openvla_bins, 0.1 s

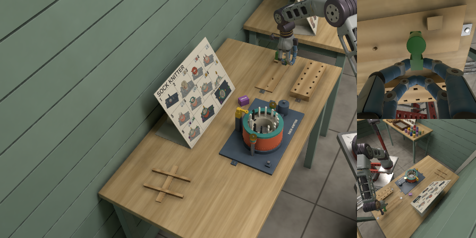R 535 -280 1946, 24 73 64, 61 -62 49, 15, tips 18 -15 146, 18 16 146, -18 5 145, -18 -4 145. Camera 1335, -10 -68 -72

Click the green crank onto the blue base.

122 138 112 133 143 148 1 128 128 128 128 128 128 128 128 128 128 128 128
